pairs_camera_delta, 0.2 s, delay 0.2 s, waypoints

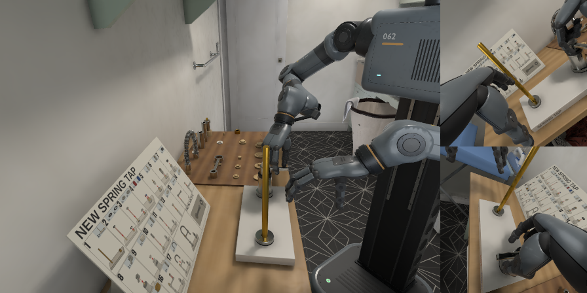R 190 63 847, 12 92 37, -70 34 -62, 23, tips 17 19 124, 26 73 125, 6 43 75, -13 40 66. L 224 120 623, -20 86 47, 95 28 -11, 96, tips 17 13 122, 29 -106 123, 6 -107 125, -18 -107 121. Base. Camera 570, -6 -90 -42

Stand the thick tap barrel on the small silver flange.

R: position x=-12 y=-36 z=-9 grip=-1 thumb thumb_x=-1 thumb_y=+0 thumb_z=+0 index index_x=+0 index_y=+1 index_z=+0 middle middle_x=+0 middle_y=+0 middle_z=+0 ring ring_x=+0 ring_y=+0 ring_z=+0 | L: position x=+0 y=+0 z=+0 | base forward=+1 left=+0 turn_left=+0.0
